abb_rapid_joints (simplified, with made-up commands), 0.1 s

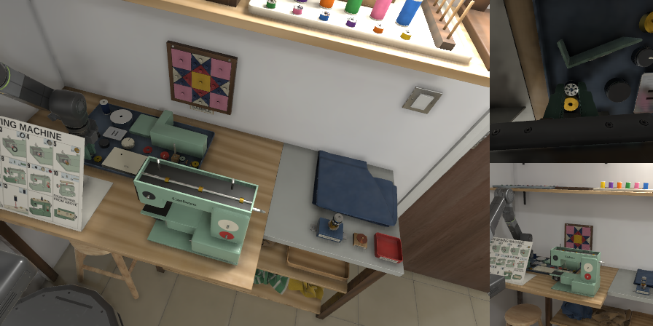R joints -4 58 86 0 36 94, 572 -26 29, 0 0 -100, 100 1 0, 19. Torso joints 526. Base. Camera -12 -621 892, 64 5 -77, 22 -97 12
MoveAbsJ [-4.4,58.1,86.3,0.1,35.6,93.7], v10, fine, tool0;
g_MoveTo 19.3;
Set_torso [525.5];
Set_base [0.0,0.0,0.0];

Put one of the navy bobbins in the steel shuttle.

MoveAbsJ [-3.9,55.5,86.5,0.5,37.9,92.9], v150, fine, tool0;
g_MoveTo 14.6;
